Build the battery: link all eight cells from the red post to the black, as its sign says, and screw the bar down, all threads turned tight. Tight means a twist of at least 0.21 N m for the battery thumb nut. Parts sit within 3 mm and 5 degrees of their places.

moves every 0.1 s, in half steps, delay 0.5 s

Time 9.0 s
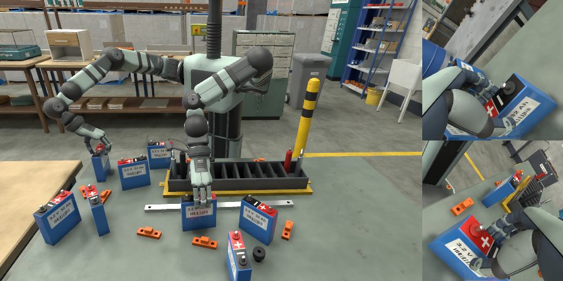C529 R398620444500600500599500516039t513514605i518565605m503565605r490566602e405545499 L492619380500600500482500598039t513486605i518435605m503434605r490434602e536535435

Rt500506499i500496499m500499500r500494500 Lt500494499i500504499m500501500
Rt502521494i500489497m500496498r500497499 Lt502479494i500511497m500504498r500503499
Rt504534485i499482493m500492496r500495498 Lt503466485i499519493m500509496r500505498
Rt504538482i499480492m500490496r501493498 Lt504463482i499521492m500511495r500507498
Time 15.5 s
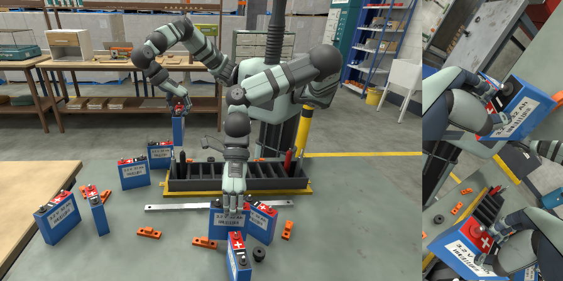C529 R477578441499600506600501497024t511521604i517557605m504558605r489558603e474517506 L512610363500600500509500600024t512479604i515442605m503442605r489443602e571530406

R580548485502496500500
R556536494500498500500
R528520500500498498500
R506508504
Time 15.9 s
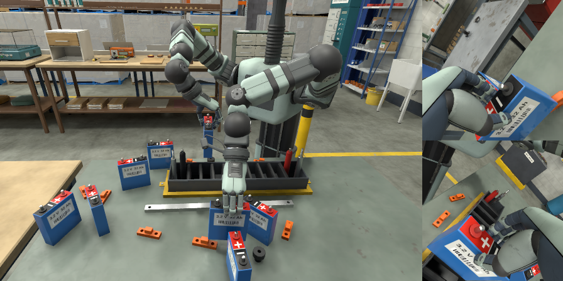C529 R503588435499600510600501502024t511521604i517557605m504558605r489558602e476521498 L512610363500600500509500600024t512479604i515442605m503442605r489443602e571530406

hold
hold
Rt505537482
Lm500511496r500504499
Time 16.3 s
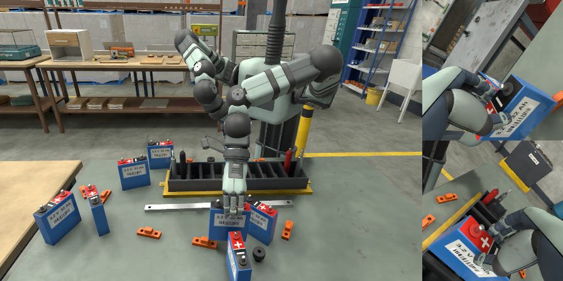C529 R521600431499599512600501505024t511521604i517557605m504558605r489558602e480528487 L512610363500600500509500600024t512479604i515442605m503442605r489443602e571530406

hold
hold
hold
R498494506
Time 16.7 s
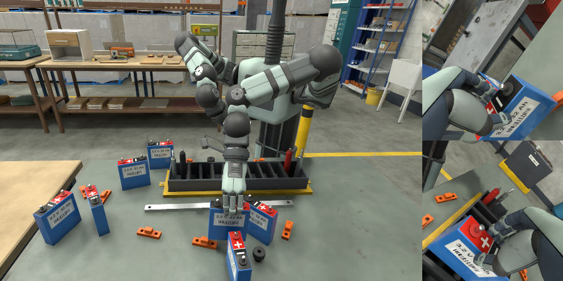C529 R522602431499599513600500506024t511521604i517557605m504558605r489558602e480529486 L512610363500600500509500600024t512479604i515442605m503442605r489443602e571530406

hold
hold
hold
R498496500
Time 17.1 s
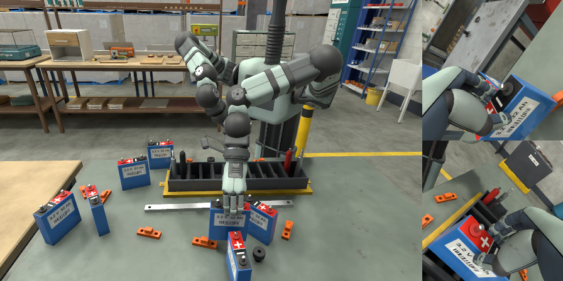C529 R522602431499599513600500506024t512521604i517557605m504558605r489558602e480529486 L512610363500600500509500600024t512479604i515442605m502442605r489443602e571530406

R496500496502500500500
R498504498
R502508500
R502508498498498500500
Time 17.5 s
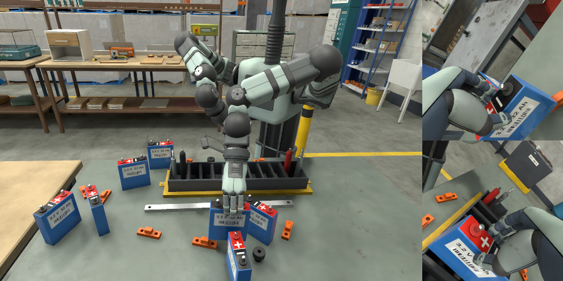C529 R522602431499599513600500505024t512521604i517557605m504558605r489558602e480529486 L512610363500600500509500600024t512479604i515442605m502442605r489443602e571530406

R502508498494498500500
R500510508490500500500
R500512518486500498500
R500520522486500498500
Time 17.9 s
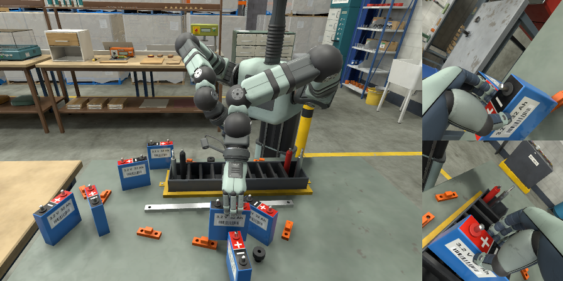C529 R521603429500599514600500505024t512521604i517557605m504557605r489558602e480530485 L512610363500600500509500600024t512479604i515442605m502442605r489443602e571530406

R500526522490500500500
R500530516494500500500
R500530510496500500500
R502524506
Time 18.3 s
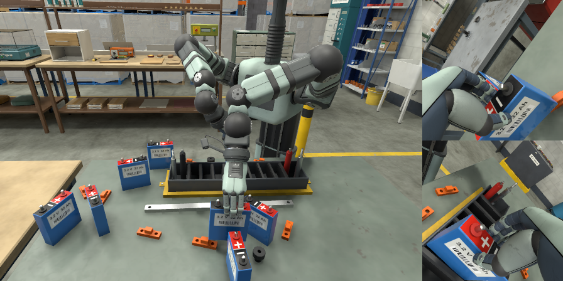C529 R521607429500600509600500506024t513521604i517557605m504557605r489558602e480531485 L512610363500600500509500600024t512479604i515442605m502442605r489443602e571530406

R502516506
R500504506
R500496506
Rt505537482m499489495
